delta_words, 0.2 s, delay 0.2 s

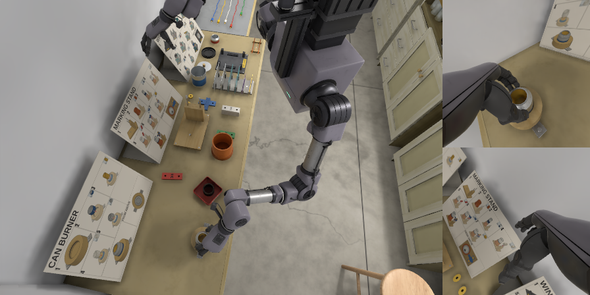R -259 761 903, 0 100 0, -95 0 -31, 96, tips 15 -12 123, 26 105 124, 5 106 125, -16 106 122, -40 102 103. L -53 1050 157, -34 93 16, 46 1 89, 54, tips 17 -13 124, 24 -82 126, 5 -81 125, -12 -43 56, -28 -40 51. Base. Camera 1108, 1 88 48, 100 -2 0

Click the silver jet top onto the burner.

R near 1 L right 32 up 61 near 18 tipaway 4 tipleft 9 open 9t499505499i501494499m500493501r500501505l501502505 B500500500
